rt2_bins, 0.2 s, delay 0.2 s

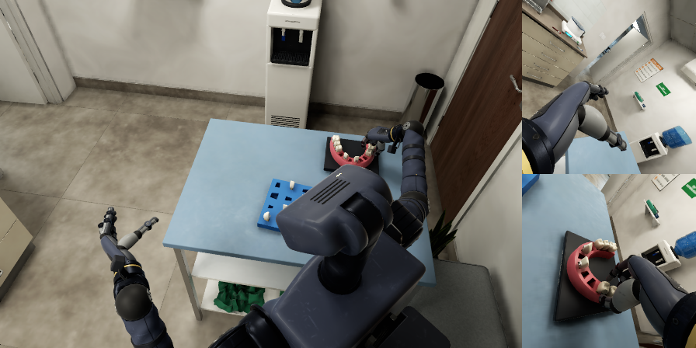R 436 -712 928, 13 -9 -99, 97 20 11, 19, tips 15 23 124, 15 71 125, 6 44 64, -10 42 57, -22 41 52. L 511 217 1228, 58 -81 -5, -81 -58 5, 96, tips 15 12 123, 21 -106 124, 4 -106 125, -13 -107 122, -28 -104 102. Base. Camera -101 321 1997, 50 -43 -75, -64 -77 1

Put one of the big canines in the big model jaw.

0 130 154 140 128 128 131 191 128 128 128 128 128 128 128 128 130 128 128 128 127 129 128 128 128 128 128 128 128 0 128 128 128 128 128 128 128 128 128 128 128 128 128 128 128 128 128 128
